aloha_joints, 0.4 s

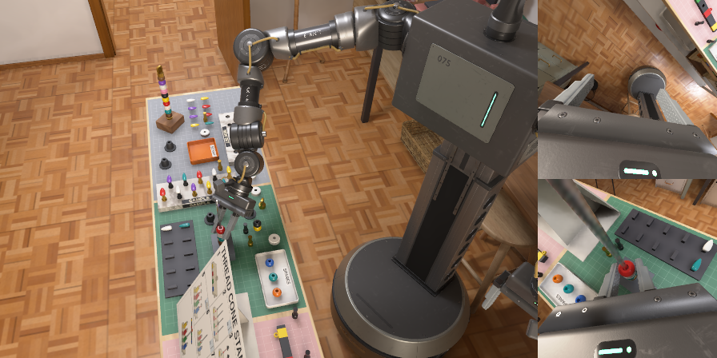R joints 78 43 -120 91 -7 -28 -75, 655 -278 94, 68 21 -71, 30 -95 0, 28. L joints -39 135 41 107 -72 29 142, 484 402 403, 0 0 -100, 0 -100 0, 110. Torso joints 837. Camera 1032 405 1160, -42 -52 -74, -78 63 0
[-0.686, 2.363, 0.712, 1.861, -1.248, 0.514, 2.471, 1.00, 1.353, 0.746, -2.095, 1.584, -0.130, -0.482, -1.313, 0.26, 0.837]

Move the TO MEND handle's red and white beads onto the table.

[-0.685, 2.362, 0.712, 1.862, -1.248, 0.514, 2.472, 1.00, 1.373, 0.758, -2.091, 1.609, -0.152, -0.488, -1.304, 0.00, 0.838]
